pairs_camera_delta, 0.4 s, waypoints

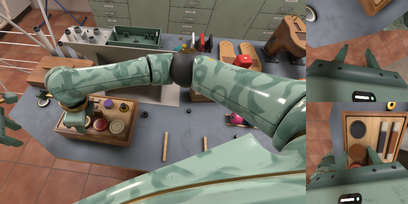R -243 68 515, -20 52 83, -10 -85 51, 60. L -442 108 475, 1 53 85, 51 73 -46, 53. Base. Head -20 59. Camera 571, 0 -52 -86

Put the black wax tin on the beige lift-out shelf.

R: position x=+10 y=-21 z=-34 rotation rx=-0.1 ry=+0.0 rz=-0.2 | L: position x=+0 y=+0 z=+0 | base forward=+0 left=+0 turn_left=+0.0 | head pan=+0.1 tilt=+0.0
